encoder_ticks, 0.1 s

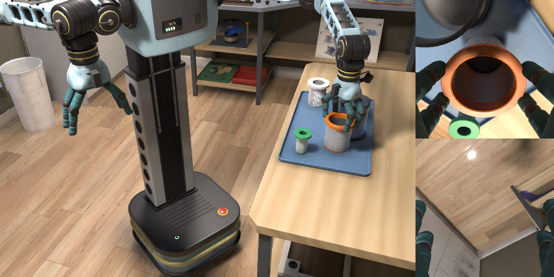R joints -9 108 18 105 110 -93 -70, 409 -414 291, 0 0 -100, 0 100 0, 112, tips 19 -66 131, 19 66 131, -19 66 131, -19 -66 131. L joints 92 34 -108 67 -81 75 22, 581 235 106, 0 0 -100, 99 -16 0, 71, tips 19 42 131, 19 -45 131, -19 -45 131, -19 43 131. Torso joints 711. Base. Camera 1186 -647 752, -68 46 -57, 58 81 -4
1944,3282,2250,3248,3296,995,1254,112,19,-66,131,19,66,131,-19,66,131,-19,-66,131,3098,2437,818,2812,1123,2902,2300,71,19,42,131,19,-45,131,-19,-45,131,-19,43,131,711,0,0,2048

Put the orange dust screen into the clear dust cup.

1945,3281,2249,3249,3295,994,1254,112,19,-66,131,19,66,131,-19,66,131,-19,-66,131,3141,2449,832,2832,1134,2948,2305,56,19,15,126,19,-2,121,-19,-1,121,-19,1,121,711,0,0,2048
